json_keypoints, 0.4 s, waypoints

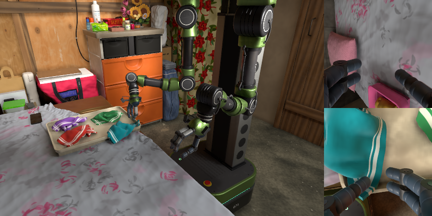R 392 -332 557, 16 -4 -99, -4 -100 4, 22, tips 0 -19 144, 12 20 146, -12 20 146. L 478 287 702, 76 0 -64, -64 -1 -76, 49, tips 0 34 145, 12 -32 146, -12 -33 146. Base. Camera 900 842 1192, -48 -77 -41, -85 53 0
{"right": {"points": [373.3, -327.1, 675.7, 393.1, -311.3, 556.5, 391.3, -353.0, 558.0], "thumb": [0.0, -19.1, 144.5], "index": [11.5, 19.9, 146.0], "middle": [-11.5, 19.5, 145.9]}, "left": {"points": [386.2, 287.5, 778.8, 455.6, 287.3, 675.0, 500.2, 287.7, 728.0], "thumb": [0.0, 33.7, 145.0], "index": [11.5, -32.2, 146.2], "middle": [-11.5, -32.9, 146.4]}, "base": [0.0, 0.0, 0.000]}

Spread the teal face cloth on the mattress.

{"right": {"points": [323.9, -310.5, 682.1, 368.2, -298.9, 568.8, 383.0, -341.0, 579.6], "thumb": [0.0, -22.2, 145.5], "index": [11.5, 20.8, 147.1], "middle": [-11.5, 21.3, 146.9]}, "left": {"points": [386.2, 287.8, 778.7, 455.5, 287.6, 674.7, 500.5, 287.9, 728.1], "thumb": [0.0, 33.7, 144.9], "index": [11.5, -32.5, 146.2], "middle": [-11.5, -32.6, 146.2]}}
